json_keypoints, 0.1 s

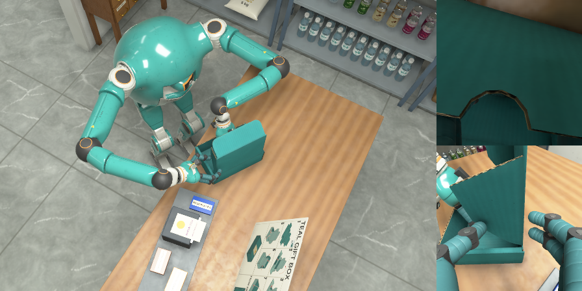R 573 -115 144, 7 87 -48, 100 -8 -1, 52, tips 0 -38 145, 12 31 147, -12 32 147. L 519 16 23, 48 -4 -88, -8 99 -9, 42, tips 0 30 146, 12 -30 147, -12 -29 147. Base. Camera 1065 -498 1572, -35 28 -89, 57 82 4
{"right": {"points": [564.7, -220.0, 201.9, 536.9, -112.2, 144.2, 608.9, -118.2, 143.6], "thumb": [0.0, -37.5, 145.3], "index": [11.5, 31.4, 146.5], "middle": [-11.5, 32.2, 146.5]}, "left": {"points": [461.9, 20.9, 128.1, 516.8, 46.8, 20.0, 521.6, -15.1, 25.6], "thumb": [0.0, 30.1, 145.5], "index": [11.5, -29.7, 146.9], "middle": [-11.5, -29.0, 146.7]}, "base": [0.0, 0.0, 0.000]}

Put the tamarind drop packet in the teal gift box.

{"right": {"points": [562.9, -239.5, 202.0, 539.3, -131.7, 144.2, 606.2, -138.1, 143.9], "thumb": [0.0, -33.4, 145.7], "index": [11.5, 31.6, 146.6], "middle": [-11.5, 31.2, 146.8]}, "left": {"points": [463.6, 21.6, 117.1, 517.0, 48.1, 8.0, 522.0, -16.4, 14.1], "thumb": [0.0, 32.1, 146.6], "index": [11.5, -31.9, 147.7], "middle": [-11.5, -29.1, 146.2]}}
